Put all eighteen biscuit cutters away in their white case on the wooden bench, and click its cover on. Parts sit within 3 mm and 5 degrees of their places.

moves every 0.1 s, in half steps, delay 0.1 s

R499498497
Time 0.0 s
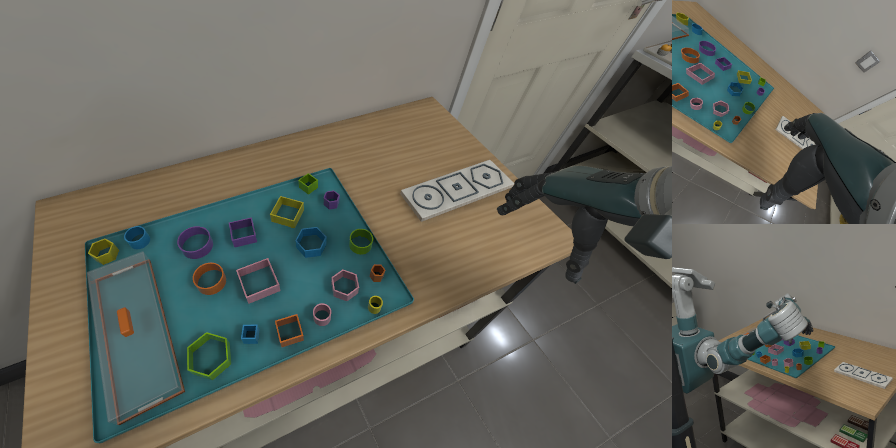C553 R569592313500600499456501590096t515488623i521606624m504606625r487607622l472604602e654528256

hold
Ri501500500r500489501l500498501
Ri502500500m501500500r500458494l502476507
Ri502500500m502500500r502437467l506446496
Rm502500500r503450448l507440468
Rl505463455
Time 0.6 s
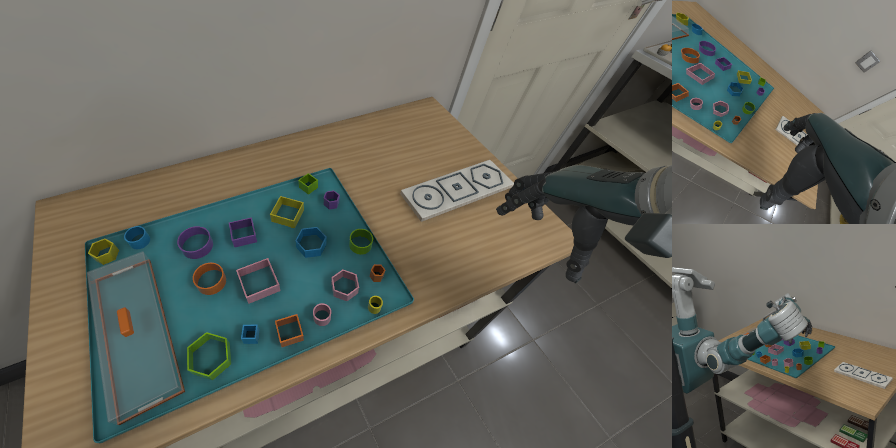C553 R569592313500600499456501590096t515488623i523605624m505606625r489549601l476561605e654528256

Rl501490465
Rl500500486
Rr500501495l500501494
B502497504
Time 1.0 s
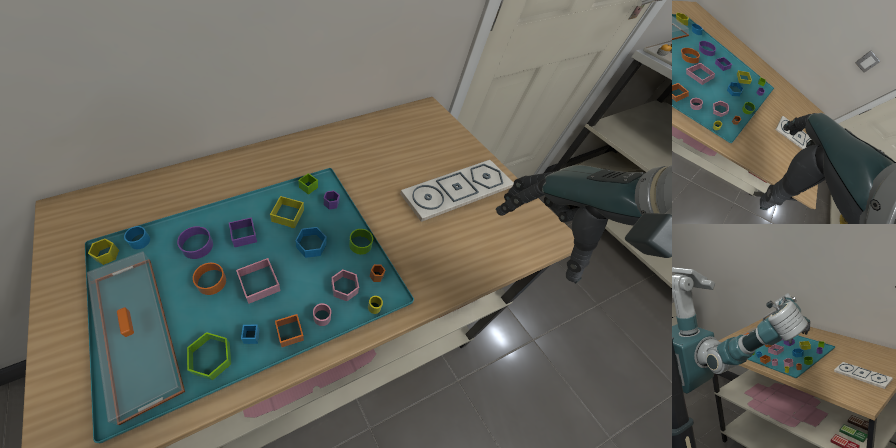C553 R569592313500600499456501590096t515488623i523606624m506606625r490539570l478538562e654528256

B508490516
B517480531
B526470546
B532463557
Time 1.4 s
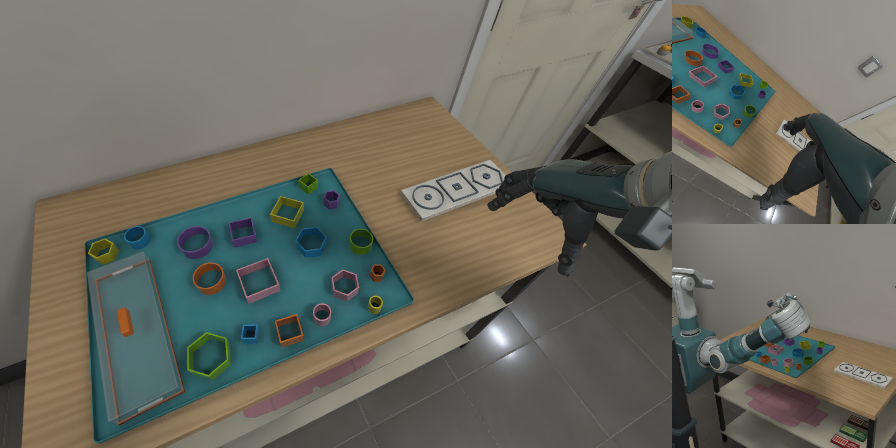C553 R563592321500600499449500586096t515488623i523606624m506606625r490540566l479539560e652528272

B537458566
B539457569
B538457568
R496500494 B535461563
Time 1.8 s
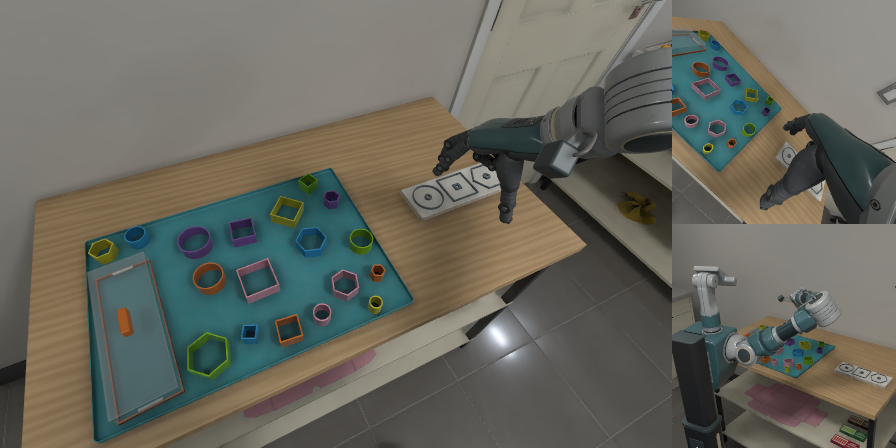C553 R544593341500600499433501574096t515488623i523606624m506606625r490540566l479539560e641528309

B531466556
B524473544
B516481530
B507491514
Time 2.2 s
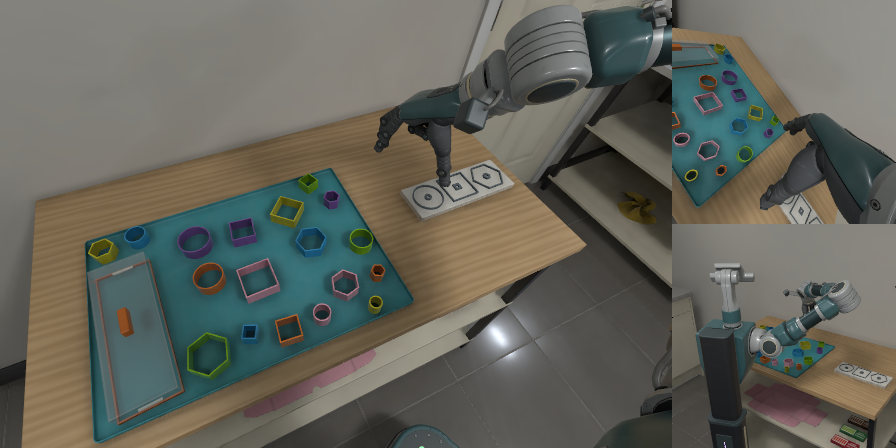C553 R529593351500600499424501565096t515488623i523606624m506606625r490540566l479539560e629528333

hold
hold
hold
hold
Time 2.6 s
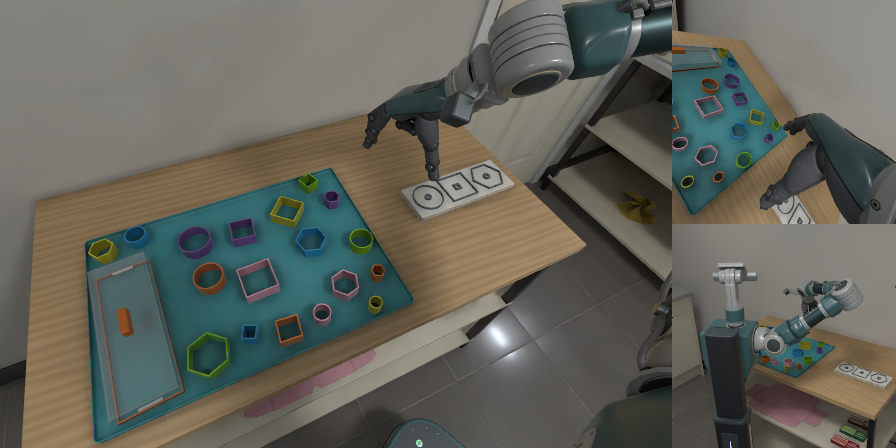C553 R528592350500600499423501564096t515488623i523606624m506606625r490540566l479539560e629528333

hold
hold
hold
hold
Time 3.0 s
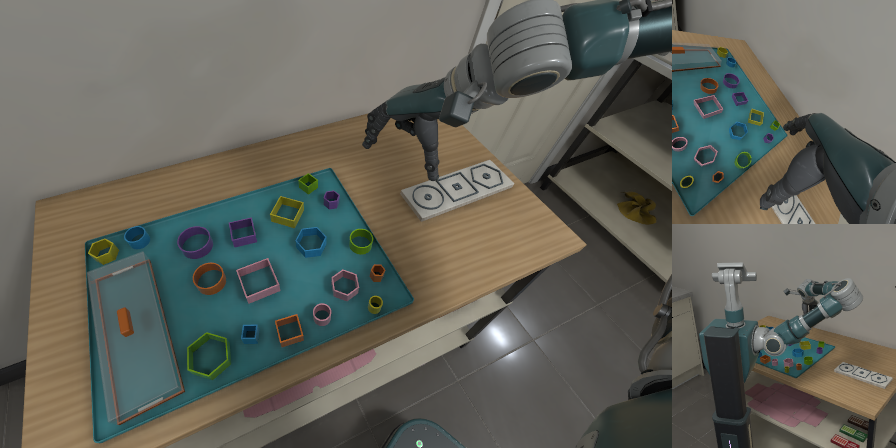C553 R528593351500600499423501564096t515488623i523606624m506606625r490540566l479539560e629528334

hold
R506500500
R515504505
R528508512
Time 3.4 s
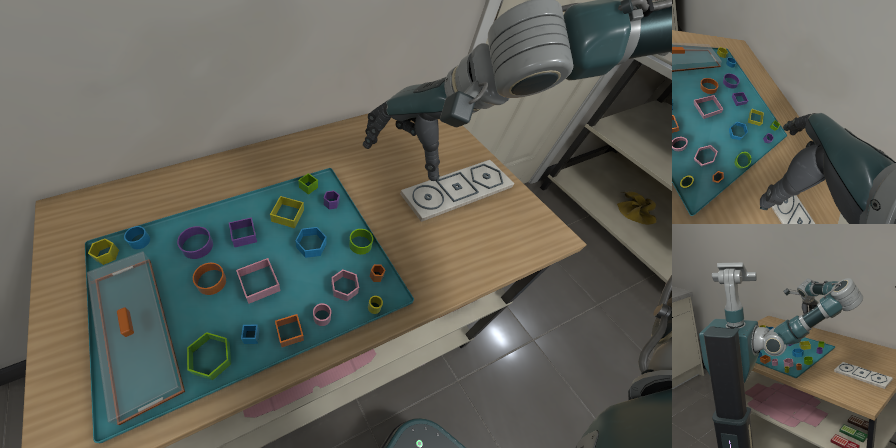C553 R529593352500600499423501564096t515488623i523606624m506606625r490540566l479539560e630529334

R538514513498500499500
R544522513498498499500
R546530507496494499500
R544540500494490498500
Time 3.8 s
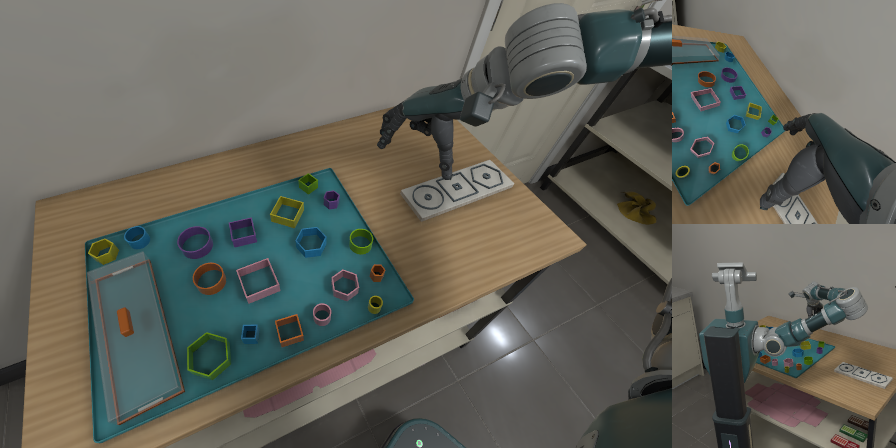C553 R537597355500600498423502563096t515488623i523606624m506606625r490540566l479539560e640541335

R537548491494486498500e544600513
R522554480494480500500e532612517
R505556466494472500500e518618521
R490556454494466500500e498620525
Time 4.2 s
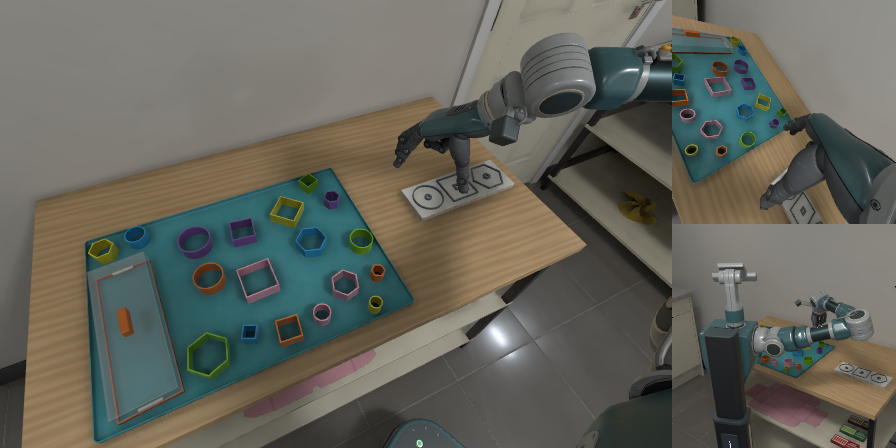C553 R544608352501600492414505551096t515488623i523606624m506606625r490540566l479539560e647563339

R473552442496462501500e483618526
R461544434499458502500e468604527
R453536427501454503500e453590526
R449524426505454504500e445578525
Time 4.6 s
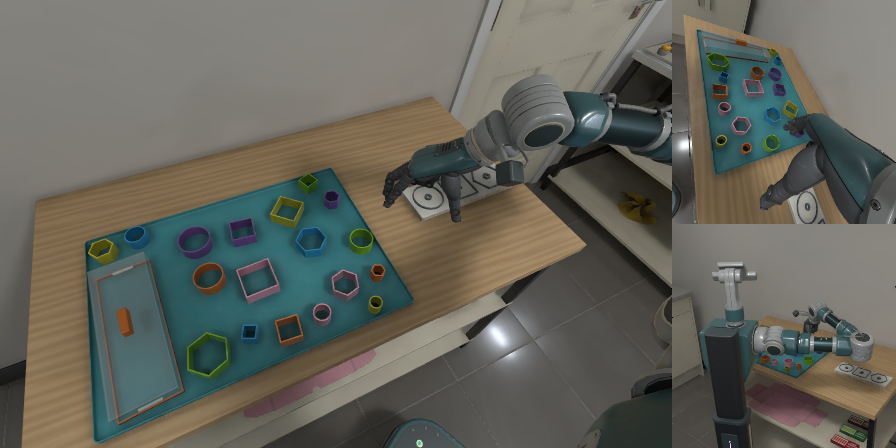C553 R538618341502600491404504526096t515488623i523606624m506606625r490540566l479539560e639587345

R453518429507456504500e442562520
R458512433507458504500e441544518
R466506440508464503500e448534516
R473502450508470503500e454526512
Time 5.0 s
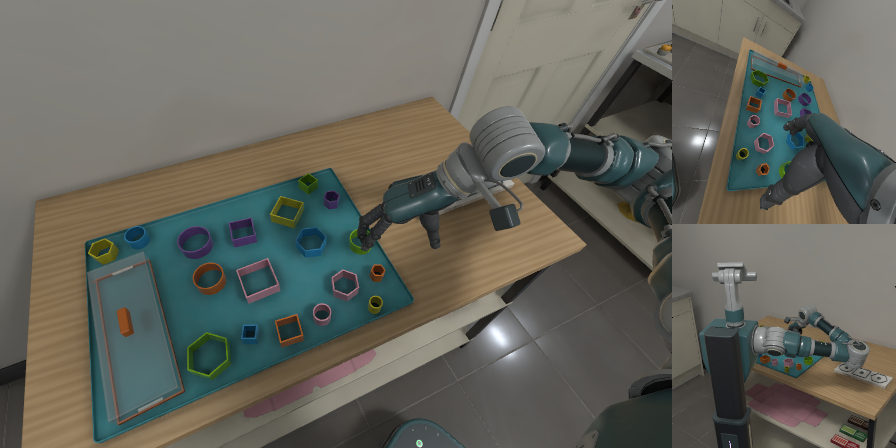C553 R528621327501600496400501495096t515488623i523606624m506606625r490540566l479539560e626598349

R481500464505478504500e468514506
R489500477503488503500
R496500488
hold
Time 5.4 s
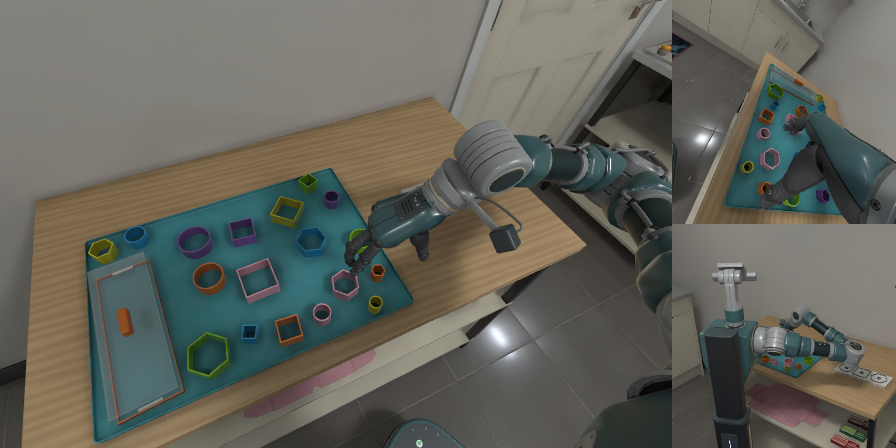C553 R525621320500600500402500481096t515488623i523606624m506606625r490540566l479539560e621601350

R499498497500500500500
hold
Rt500502501i500495501m500498500
R501500496500496500500t500507501i500489501m500492500
R501502496500490500500t500511501i500486501m500488500
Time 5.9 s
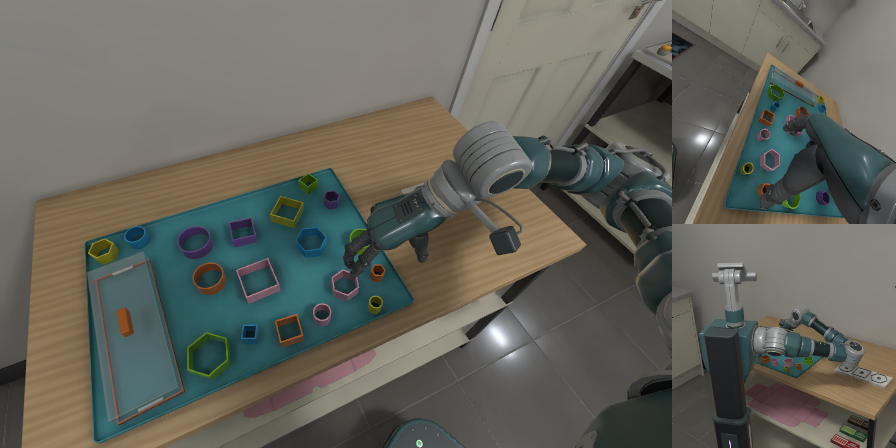C553 R525622320500600500402500479091t515493624i523597626m506601625r490540566l479539560e621601350

R499520496501486498500t500512501i501488500m500488500
R500546494501484498500t500512500i501489500m500488500
R500576494500488500500t500512500i500489500m500488500
R501596496500492500500t500512500i500489500m500488500
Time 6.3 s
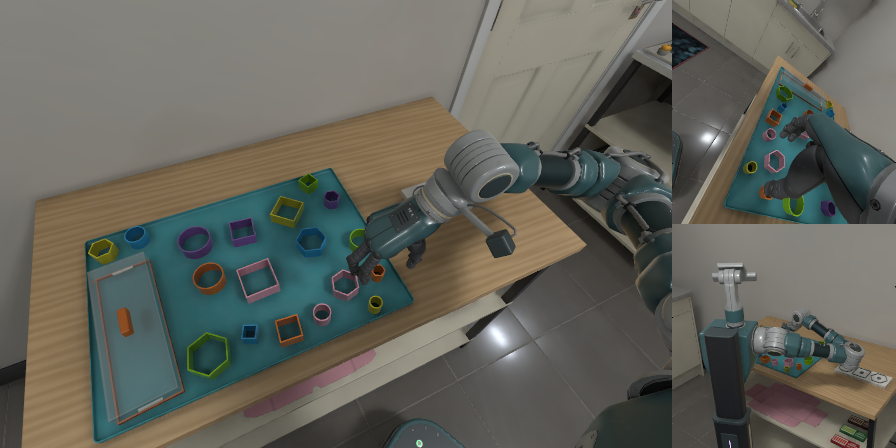C553 R525631320501600500404500471064t515506624i524583626m506587625r490540566l479539560e623604349

R501594496t500512500i500495500m500488500
R499578496t500509500i500495500m500495500
R499556497t500502500i500496500m500495500
R499540497t500503500
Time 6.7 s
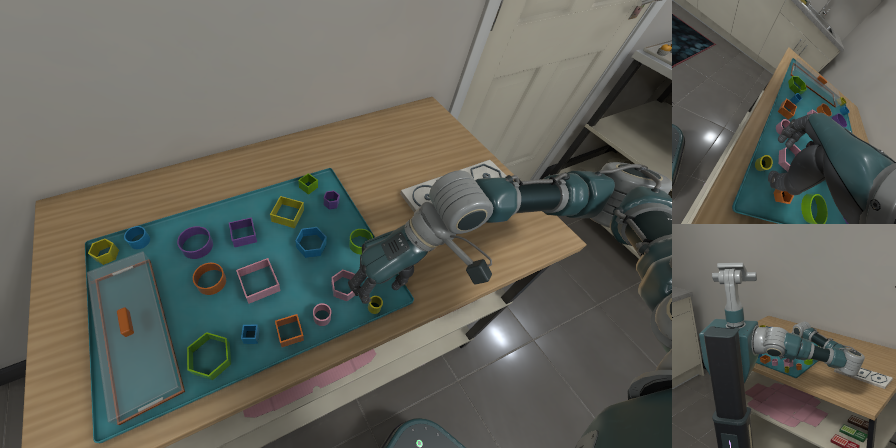C553 R525648320501600500405501469044t515517625i524575626m506577625r490540566l479539560e626608346

R501524498t500506499i500496499m500495499r500500499l500500499
R501514496t500501500i500500499m500499500r500501500l501500500
R501506498t499500500i500501500r500501500
R499502497t500498500r500500501
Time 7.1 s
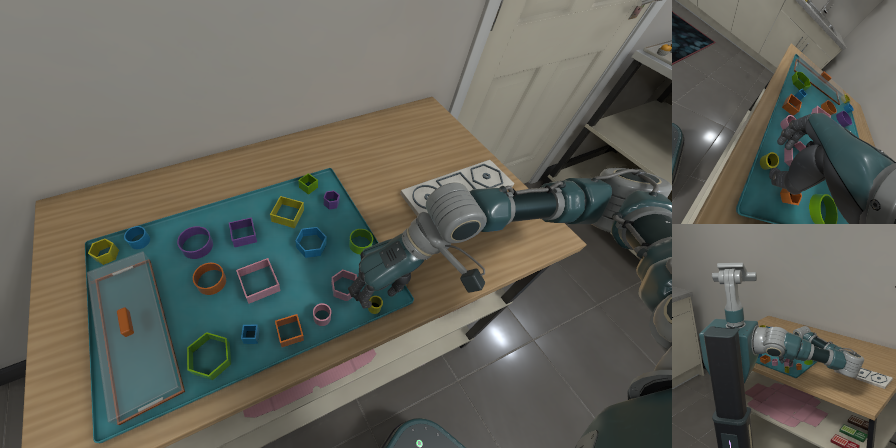C553 R525652320501600500405500469039t515520624i524574625m506574625r490541566l479539560e627609345

hold
hold
Rr500500499
hold
R499498496
R500498494
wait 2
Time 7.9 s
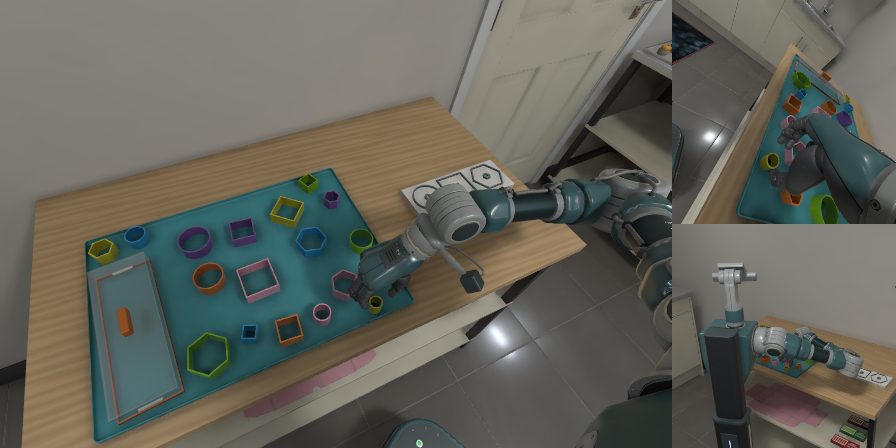C553 R525651319500600500405500469040t515519624i524574625m506574625r490540566l479539560e626609345

hold
R499498497500498500500e502486505
Re504470512
Re502454518
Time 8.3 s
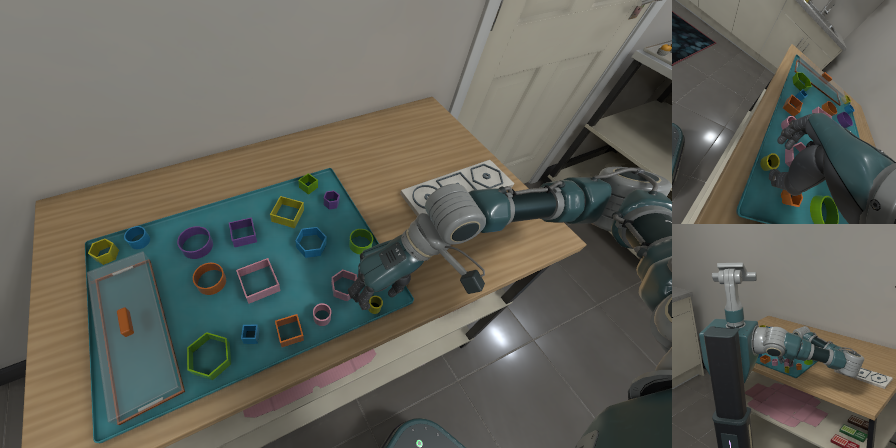C553 R525651319500600500405500468040t515519624i524574625m506574625r490540566l479539560e626607346

Re499454516
Re499456515
Re500460513
Re501462511
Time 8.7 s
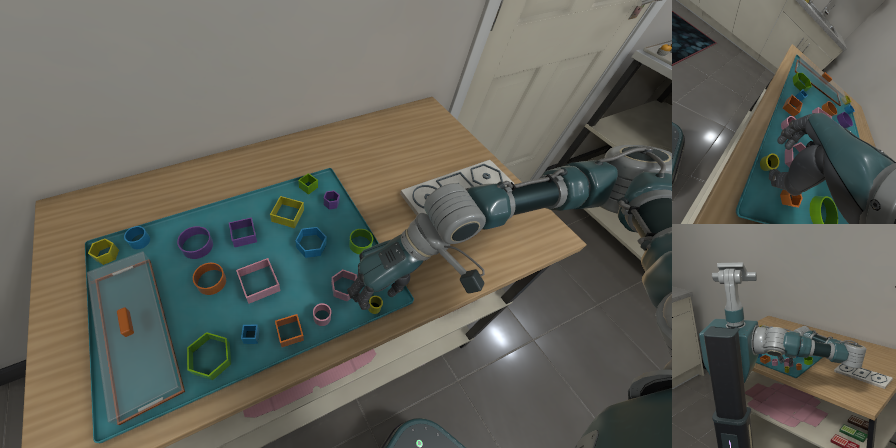C553 R525651319501600500405500468040t515519624i524574625m506574625r490540566l479539560e625598350

Re497464509
Re501466509
Re497468508
Re497468508
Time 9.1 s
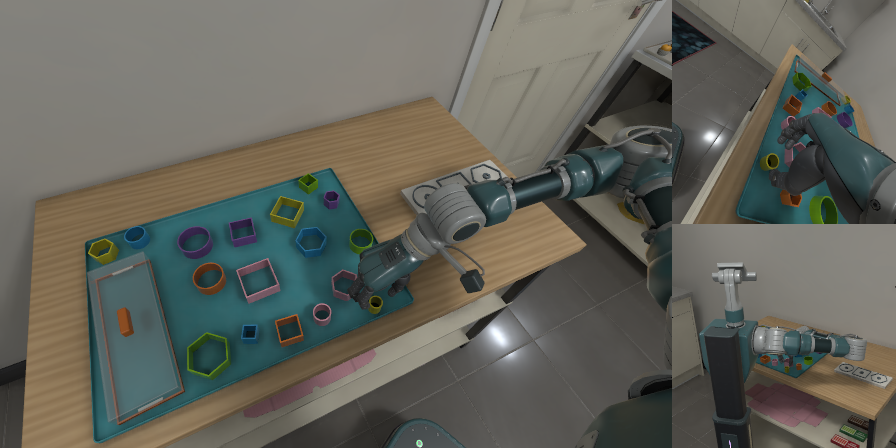C553 R525651319501600500405500468040t515519624i524574625m506574625r490540566l479539560e624591352

Re496468507
Re498472506
Re496472505
Re496472505
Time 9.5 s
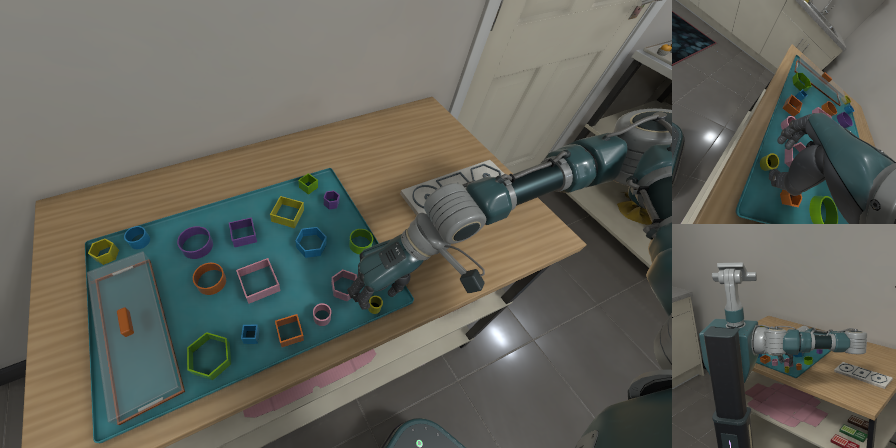C553 R525651319501600500405500468040t515519624i524574625m506574625r490540566l479539560e623585353

Re496470505
Re490468505
Re492466506
hold
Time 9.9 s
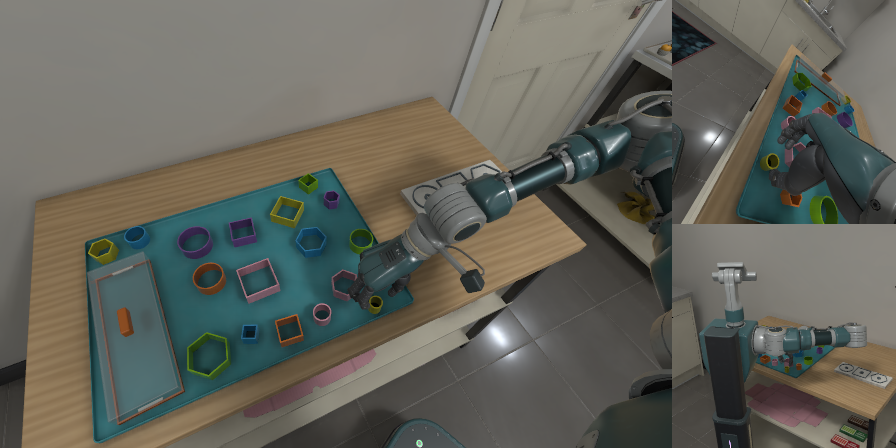C553 R525651319501600500405500468040t515519624i524574625m506574625r490540566l479539560e621578354

hold
Re500484500
Re500484500
hold
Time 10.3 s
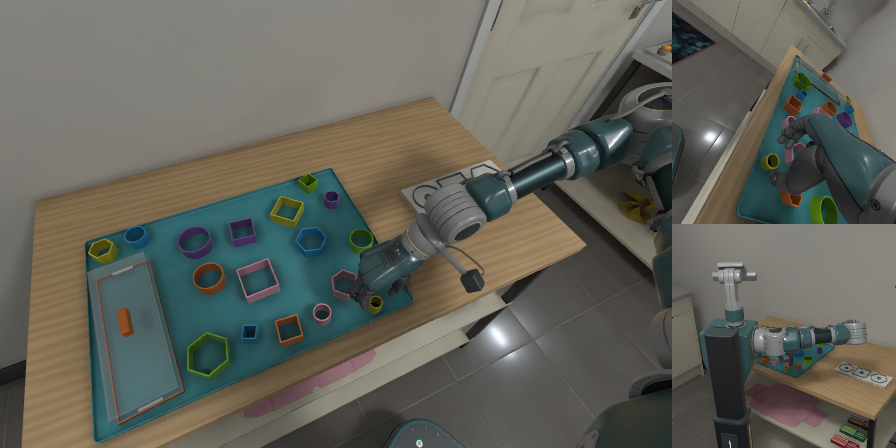C553 R525651319500600500405500468040t515519624i524574625m506574625r490540566l479539560e620576354

hold
R501504498502500501500
R503514499
R503530499
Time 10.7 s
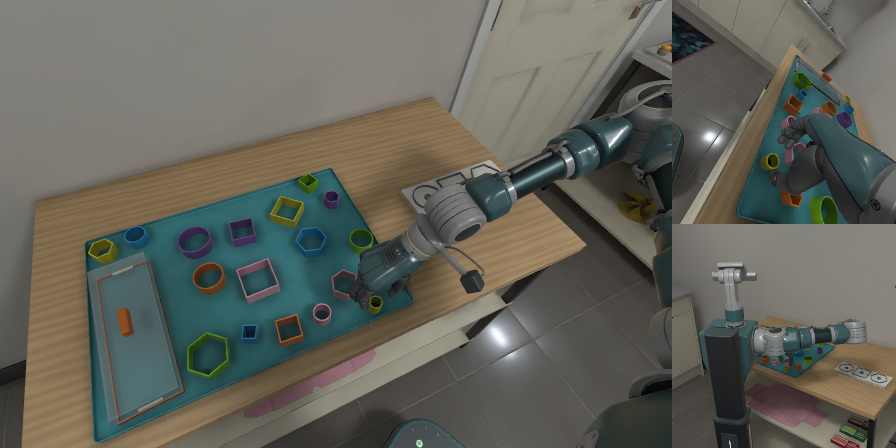C553 R525653319500600500405500468040t515519624i524574625m506574625r490540566l479539560e620577354

R501542498e488508504
R499534497
R499518497
hold
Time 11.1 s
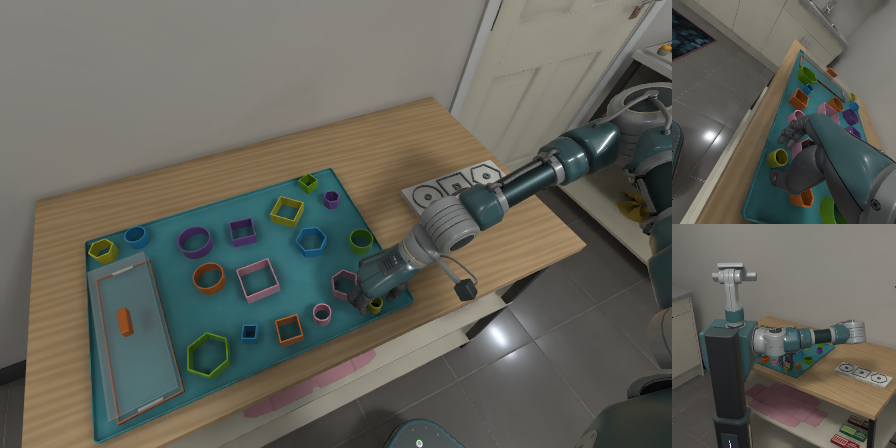C553 R525659320500600500405500468040t515519624i524574625m506574625r490540566l479539560e618578355

hold
hold
Rt500505500i500495500m500495500
hold
Ri500495500m500495500
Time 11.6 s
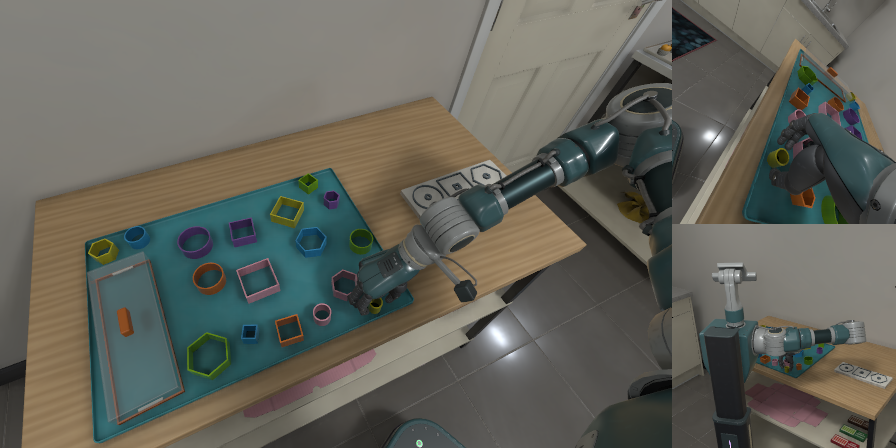C553 R525659320500600500405500468032t515523624i524570625m506570625r490540566l479539560e618578355

Rt500503500i500495500m500495500
Rt500503500i500495500m500495500
Rt500503500i500495500m500495500
Rt500504500i500495500m500495500
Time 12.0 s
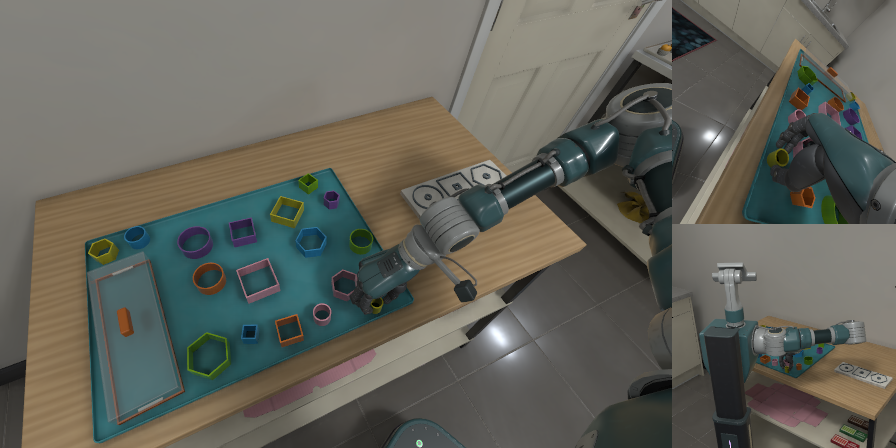C553 R525659320500600500405500468024t515526624i524565625m506565626r490540566l479539560e618578355

Rt500499500i500495500m500499500
Ri500495500
Rt500504499i500499499m500497499
Rt501510498i499499499m500495498r500500498l500500498
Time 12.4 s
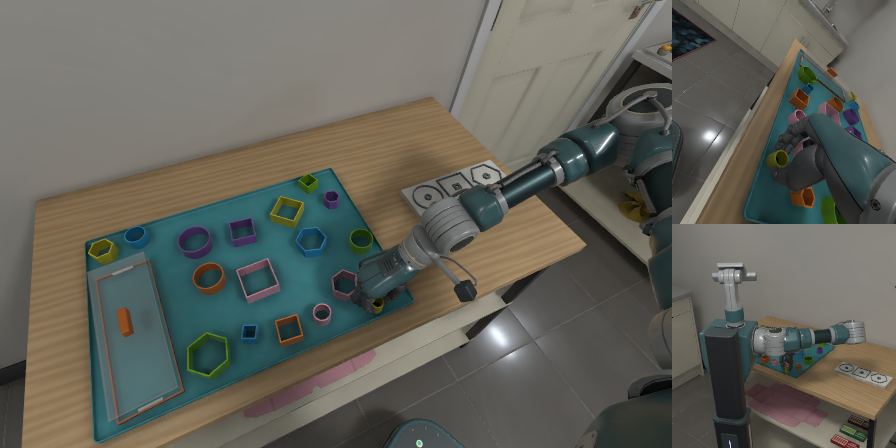C553 R525659320500600500405500468023t515525624i524561626m506563626r490540566l479539560e618578355

Rr500500497
R501492498i499498499l500500497
R501476498i500497499r500500497
R502460507500506500500t500508498r500500497l501500498
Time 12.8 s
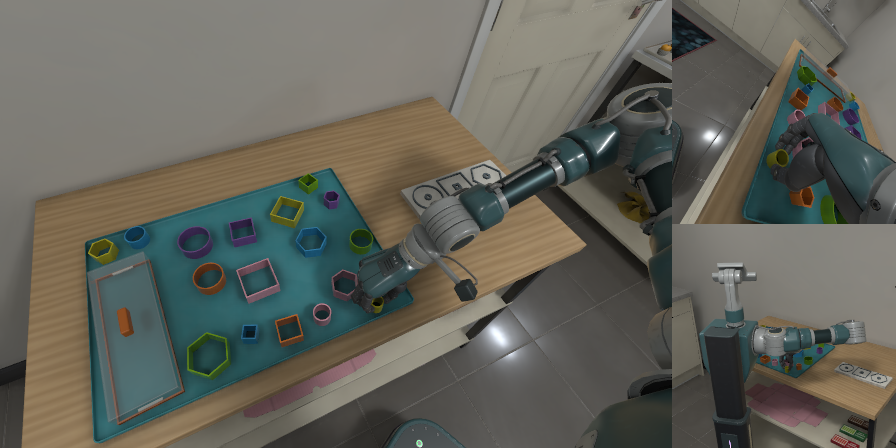C553 R525656320500600500405500468021t516527624i524562625m506563625r490540562l479539556e619577355

R505448523500514500500t500509498m500495498r500500497l501501498
R511448542500524500500r500500497l500501498
R515456560500532500500i499496499l500500498
R518470570500536500500r500501497l500500498
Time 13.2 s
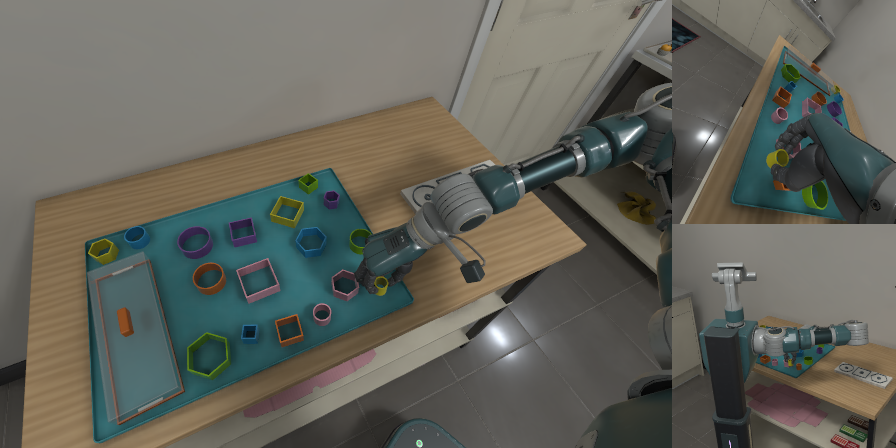C553 R527647329500600500401500484020t516527624i524562625m506563625r491540559l479540554e627576352

R520482570500538500500t500509498l500501498
R523492569500538500500t500510498
R525496570500538500500r499501499l500501499
R527498569502538501500m500494498l500501499
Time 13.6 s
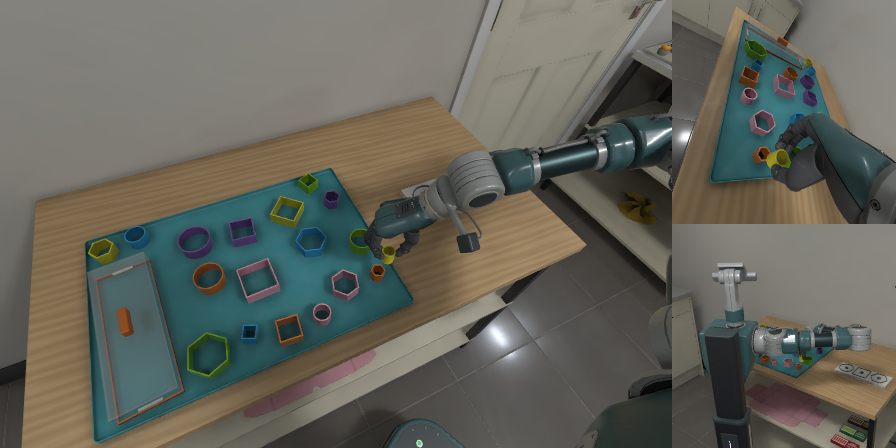C553 R532645346500600499401500515020t515527624i524562625m506563625r490541557l479541552e636577348

R529500565503540499500t501510498r499501499
R531500564501540498500r500501499
R533498564500538500500r500502499
R536498563502538501500t501511498
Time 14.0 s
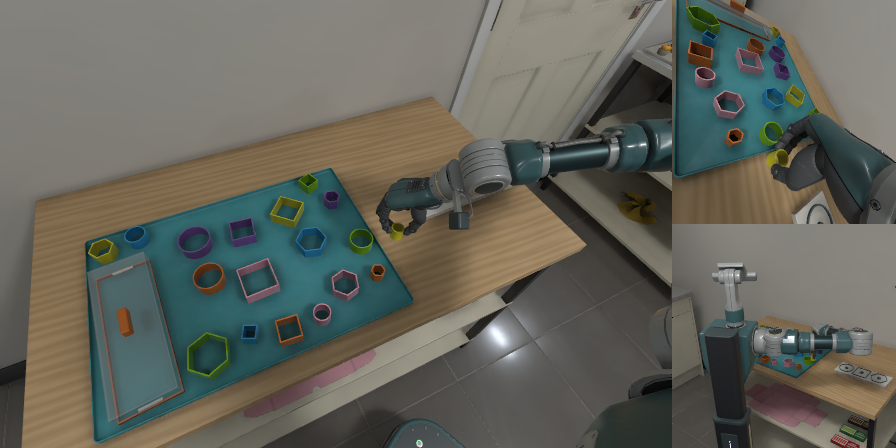C553 R539645360500600499409500542020t515527624i524562625m506563625r490543556l478542551e641577344

R538498562502538501500t501511497
R541498560500538500500i499495499m500493497
R541498559500538500500
R544500557501538498500
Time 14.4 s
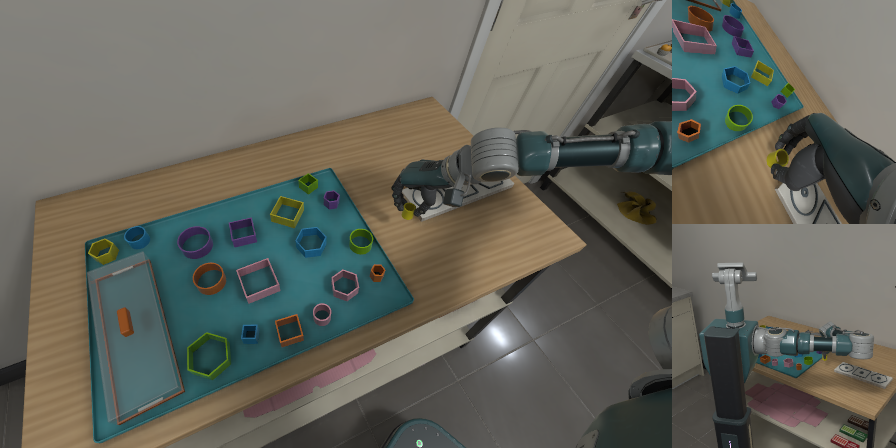C553 R547645374500600499425500566020t516527624i524561625m507563625r490543556l478542551e645578341

R544500557503538499500
R548500557502538501500
R551500555500538500500
R547504548500536500500
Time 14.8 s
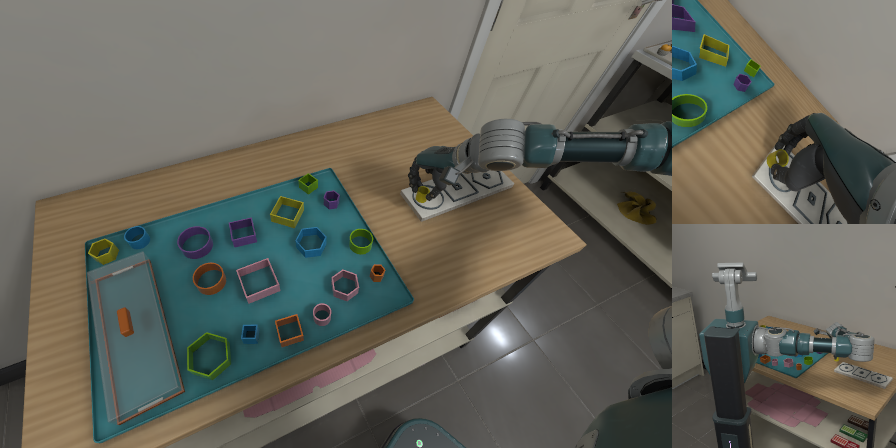C553 R558645386500600500446500584020t516527624i524561625m507563625r490543556l478542551e648578339

R540512539501530498500
R529520527503520499500
R516526514502512501500
R507524504500506500500
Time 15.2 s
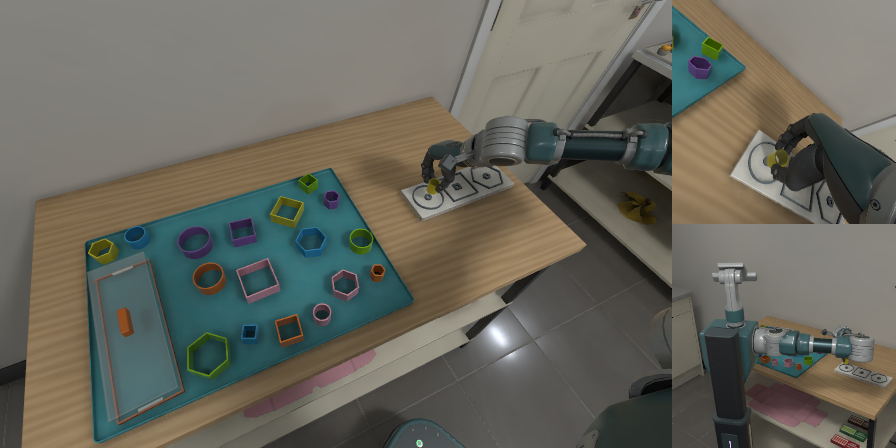C553 R563649392500600500457500590020t516527624i524561625m507563625r490543556l478542551e648578339

R502518501
R501508498
hold
hold
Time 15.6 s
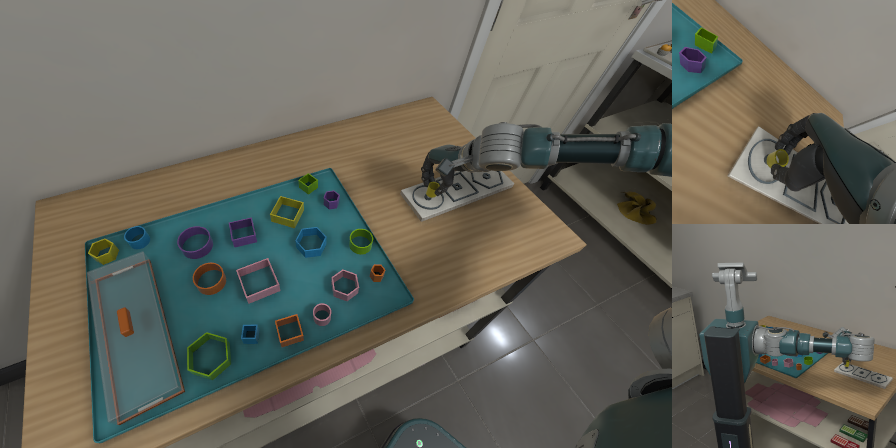C553 R563652392500600500458501591020t516527624i524561625m507563625r490543556l478542551e647578340

hold
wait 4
R496506501
R493512502
R496510501
